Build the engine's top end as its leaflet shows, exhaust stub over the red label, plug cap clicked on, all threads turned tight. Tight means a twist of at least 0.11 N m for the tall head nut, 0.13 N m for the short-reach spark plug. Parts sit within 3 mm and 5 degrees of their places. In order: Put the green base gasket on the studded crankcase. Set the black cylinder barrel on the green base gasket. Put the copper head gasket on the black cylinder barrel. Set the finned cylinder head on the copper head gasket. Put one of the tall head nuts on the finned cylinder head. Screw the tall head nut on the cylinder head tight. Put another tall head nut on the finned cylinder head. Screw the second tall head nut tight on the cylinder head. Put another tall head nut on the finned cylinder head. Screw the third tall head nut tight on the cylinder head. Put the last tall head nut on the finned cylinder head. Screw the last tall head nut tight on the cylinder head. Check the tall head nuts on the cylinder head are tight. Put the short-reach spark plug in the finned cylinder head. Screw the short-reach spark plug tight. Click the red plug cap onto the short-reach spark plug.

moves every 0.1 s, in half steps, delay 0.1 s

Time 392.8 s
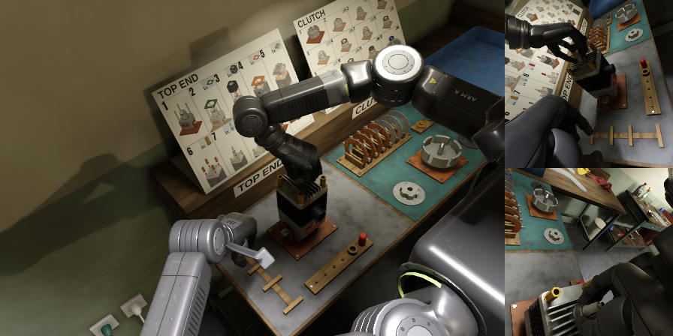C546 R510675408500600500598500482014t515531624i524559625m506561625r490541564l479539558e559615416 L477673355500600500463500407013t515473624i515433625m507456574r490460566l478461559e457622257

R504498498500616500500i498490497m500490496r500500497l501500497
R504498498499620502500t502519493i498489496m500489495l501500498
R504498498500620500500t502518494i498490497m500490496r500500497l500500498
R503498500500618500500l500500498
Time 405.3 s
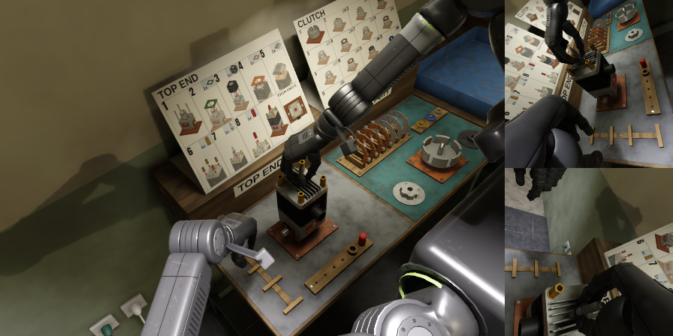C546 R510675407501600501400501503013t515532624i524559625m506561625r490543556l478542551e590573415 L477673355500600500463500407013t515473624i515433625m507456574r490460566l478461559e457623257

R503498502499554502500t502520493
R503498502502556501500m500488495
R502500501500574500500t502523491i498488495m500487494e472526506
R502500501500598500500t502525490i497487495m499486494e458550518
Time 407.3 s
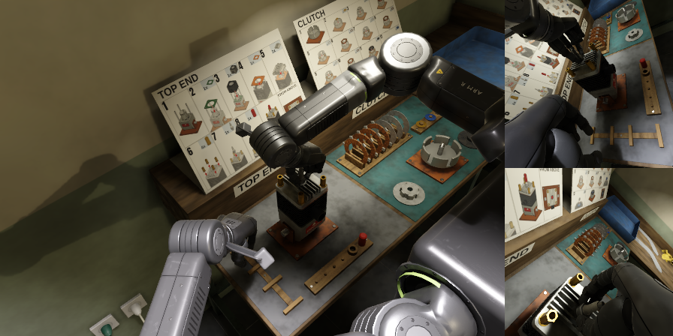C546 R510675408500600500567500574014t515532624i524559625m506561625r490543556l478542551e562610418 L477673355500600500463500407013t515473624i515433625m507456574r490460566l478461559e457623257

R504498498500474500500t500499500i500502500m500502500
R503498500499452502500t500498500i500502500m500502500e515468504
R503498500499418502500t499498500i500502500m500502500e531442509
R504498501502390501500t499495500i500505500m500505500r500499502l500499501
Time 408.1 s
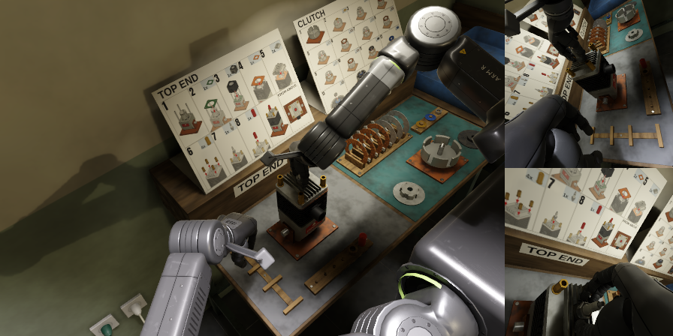C546 R510675408501600500473500596027t515525624i524567625m506568625r490541560l478540554e575602426 L477673355500600500463500407013t515473624i515433625m507456574r490460566l478461559e457622257

R504498498499372502500r500499505l501500504e607510551
R504498498499374502500r500499505l500500502
R503496500499386502500
R503496500499400502500l500499501e565510521
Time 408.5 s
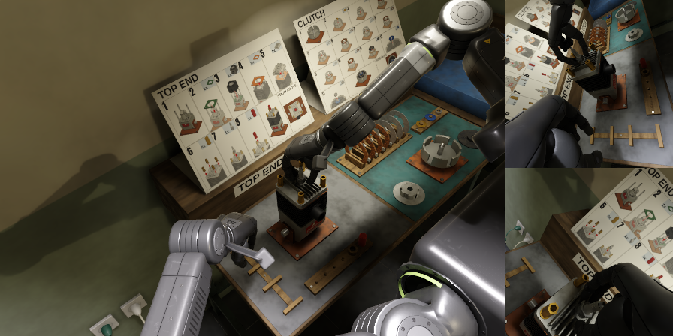C546 R510675407501600500411501545027t515526624i524567625m506568625r490540566l479540559e595603436 L477673355500600500463500407013t515473624i515433625m507456574r490460566l478461559e457623257

R502498501499410502500
R500498503499416502500
R500498503499422502500
R500496503499422502500e511574519
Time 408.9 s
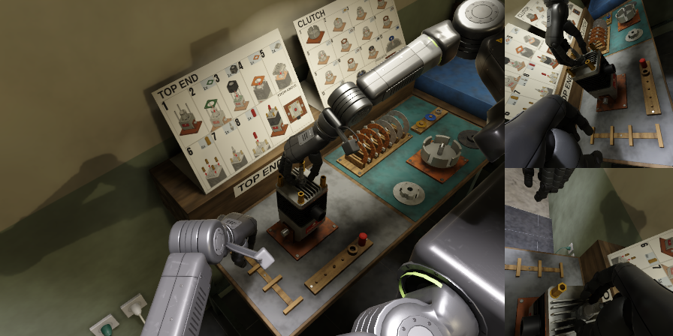C546 R510675407501600500401501488027t515526624i524567625m506568625r490540566l479539560e604605439 L477673355500600500463500407013t515473624i515433625m507456574r490460566l478461559e457623256

R503498502500418500500e496600518
R506500502500412500500
R504500501500404500500
R503498500500392500500
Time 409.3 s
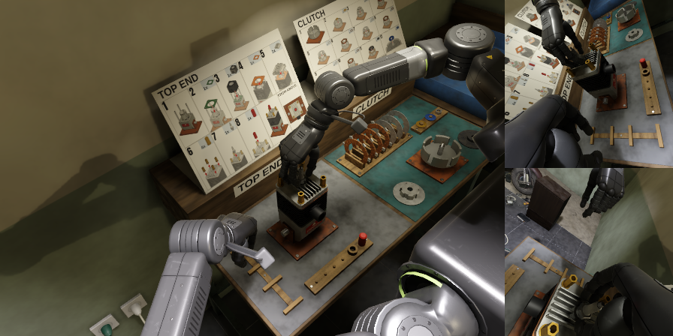C546 R510675408501600500420500439027t515526624i524567625m506568625r490540566l479539560e604620442 L477673355500600500463500407013t515473624i515433625m507456574r490460566l478461559e457623257

R501498498500378500500
R501498498500372500500e394522463
R501498498500370500500
R503498500502368501500e388494442
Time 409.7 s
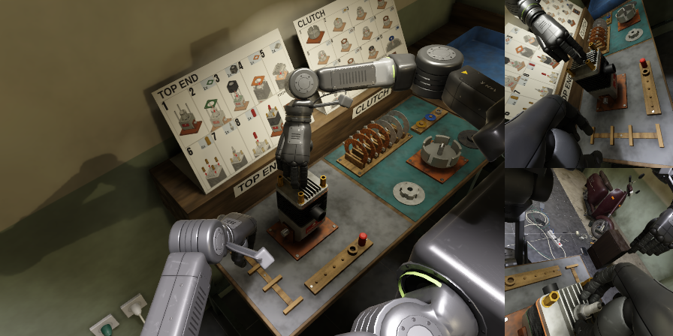C546 R510675408500600500486500401027t515526624i524567625m506568625r490540566l479539560e589629438 L477673355500600500463500407013t515473624i515433625m507456574r490460566l478461559e457623257

R503498500502368501500e391488435
R504498501503370500500e403462432
R503498500503372500500e416446432
R503496502503370500500e428432433
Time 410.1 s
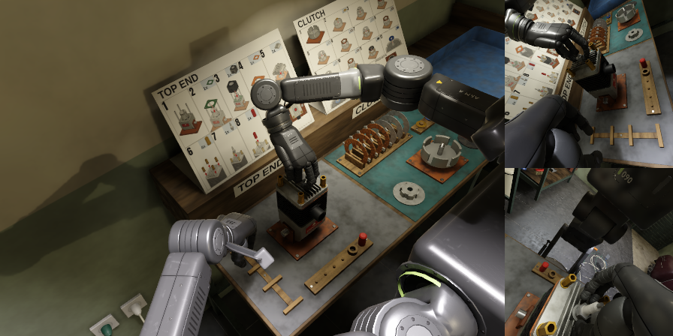C546 R510675407499600499565500424027t515526624i524567625m506568625r490540566l479539560e569627427 L477673355500600500463500407013t515473624i515433625m507456574r490460566l478461559e457622257

R503498502503384500500e449440445
R503494502503424500500
hold
hold
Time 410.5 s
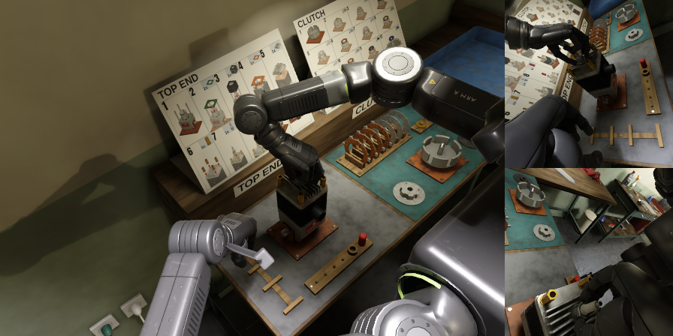C546 R510675407500600500597500477027t515526624i524567625m506568625r490540566l479539560e559616417 L477673355500600500463500407013t515473624i515433625m507456574r490460566l478461559e457623257

hold
R502500501500490500500e495490491
R501500498500480500500
R501498498500472500500
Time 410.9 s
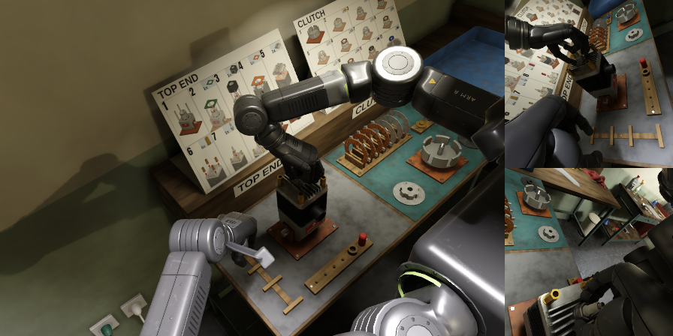C546 R510675408500600500598500482027t515526624i524567625m506568625r490540566l479539560e559616417 L477673355500600500463500407013t515473624i515433625m507456574r490460566l478461559e457623257

R503498500500474500500
R503498502502482501500
hold
hold
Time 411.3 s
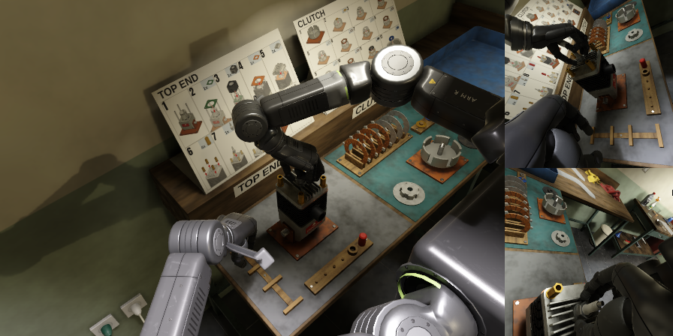C546 R510675408500600500600500496027t515526624i524567625m506568625r490540566l479539560e558614416 L477673355500600500463500407013t515473624i515433625m507456574r490460566l478461559e457623257

R503498500500500500500
hold
Rt500504500i500495500m500495500
hold
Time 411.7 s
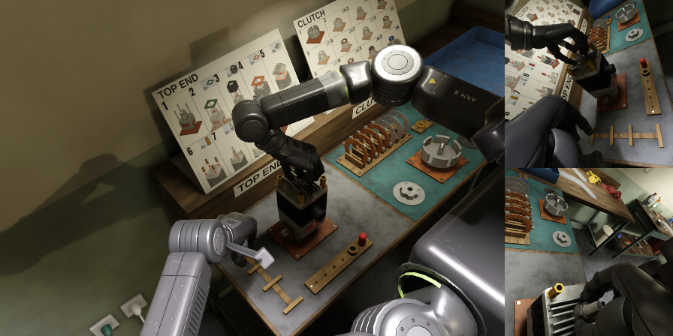C546 R510675408500600500600500496027t515526624i524567625m506568625r490540566l479539560e558614416 L477673355500600500463500407013t515473624i515433625m507456574r490460566l478461559e457623257

R504498501500502500500t500504500i500495500m500495500
Rt500504500i499495500m500494500
R504498501500506500500t500501500i499495500m500494500
R503498500500508500500t500499500i500499500m500499499
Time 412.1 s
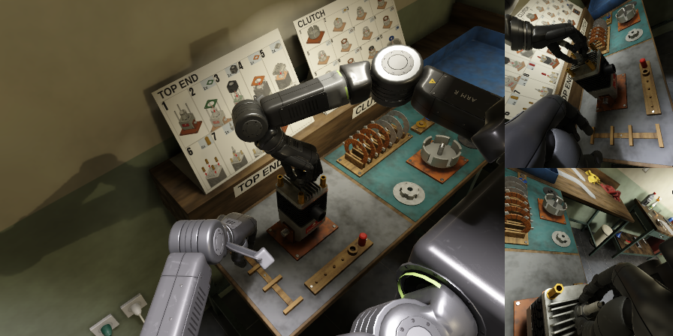C546 R510675408500600500600500496017t515529624i524561626m506562626r490540566l479539560e558614416 L477673355500600500463500407013t515473624i515433625m507456574r490460566l478461559e457623257

R503498500500518500500t501511497i499496498m500495497r500500499l500501499
R501498498500530500500t502522493i498491496m499491495r500500497l501500497
R503498500500558500500t503528489i498487495m499486494l501501497
R503498500500590500500t503523491i498489496m499488494r500500497
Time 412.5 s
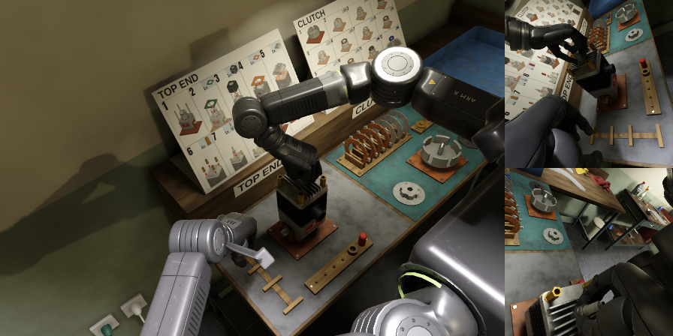C546 R510675408500600500598500481014t515532624i523560625m506562625r490540564l479539558e559615416 L477673355500600500463500407013t515473624i515433625m507456574r490460566l478461559e457623257

R504498498499616502500t502516494i499492497m500490495r500500497l501500498
R504498498500626503500r500500497l500500498
R504498498502626501500t502517494i498491497m500489495r500500497l500500498
R503498500500626500500t501517495i498492497m499490496r500500497l500500498e592502564
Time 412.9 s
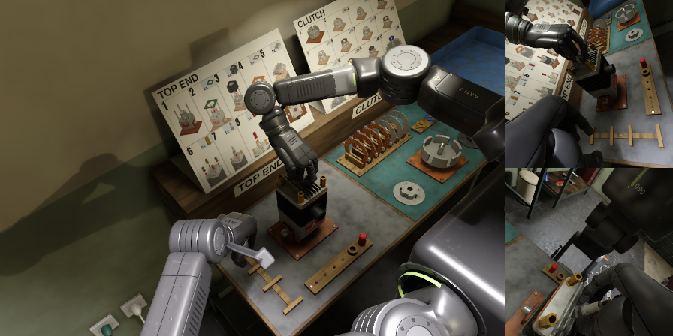C546 R510675408500600500561500420014t515532623i524559625m506562625r490540561l479540555e566620424 L477673355500600500463500407013t515473624i515433625m507456574r490460566l478461559e457623257

R503498500500630500500t502519494i498491497m499489496l500501498
R503498500499630502500t501517494i498492497m499490496r500501497l500501498e612484558
R501498498499628502500t502519493i498490497m500488495l500501498
R500498500499630502500t502522491i498489496m500487494e605454531
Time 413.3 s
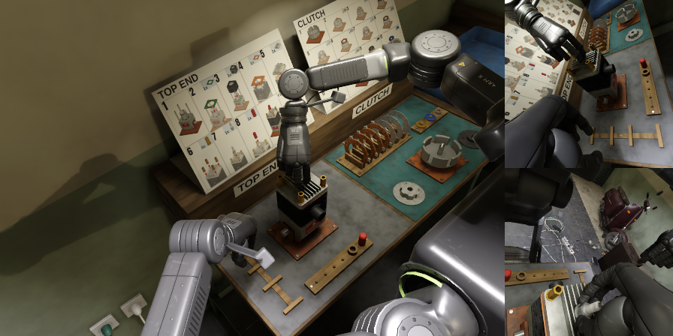C546 R510675408501600501482501402014t515532624i524559625m506562625r490540558l479541552e584619435 L477673355500600500463500407013t515473624i515433625m507456574r490460566l478461559e457623257

R500498500500620503500t503525490i498488495r499501499l500501499
R502498501500608503500t502522491i498490496e558416497
R502498501500596503500t502525491i497489496m498486494r499502499
R502498501499576502500t503524491
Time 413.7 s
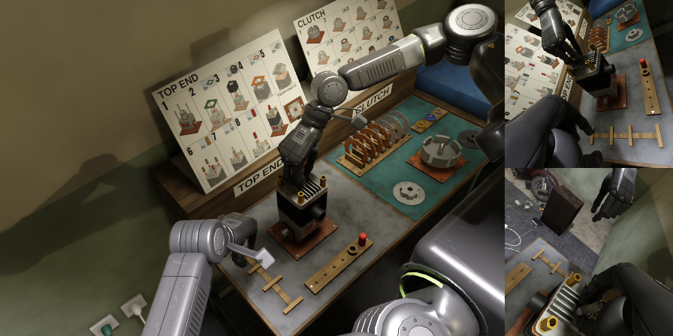C546 R510675408500600500419501441013t515532623i524559625m507561625r490541556l478542551e600609439 L477673355500600500463500407013t515473624i515433625m507456574r490460566l478461559e457623256

R499498502499552502500t503523491i498490496m499487494
R499498502500534500500t503524490i498488495m500486493
R500498503500528500500m500487494
R500498503500526500500i498489496e475438460
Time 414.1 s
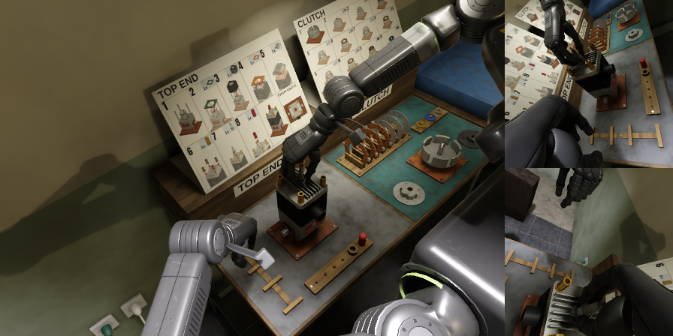C546 R510675407500600500404500471013t515532624i524559625m507561625r490543556l478542551e601594434 L477673355500600500463500407013t515473624i515433625m507456574r490460566l478461559e457623257

R500498503500526500500t503525490
R502498501500526500500
R502498501500526500500
R500498503501526498500t503524491i497490496e454434426
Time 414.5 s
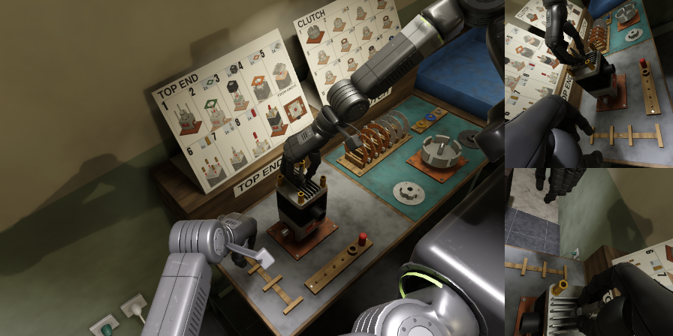C546 R510675407500600499401500487013t515532624i525558625m507561625r490543556l478542551e596582426 L477673355500600500463500407013t515473624i515433625m507456574r490460566l478461559e457623257

R500498503501526498500t502517495i498493498m499490496e459448435
R504498501501534498500t502518494e491488485
R503498502500542500500t502521492i498491497m499489495
R502498504499550502500t502518494i498492497
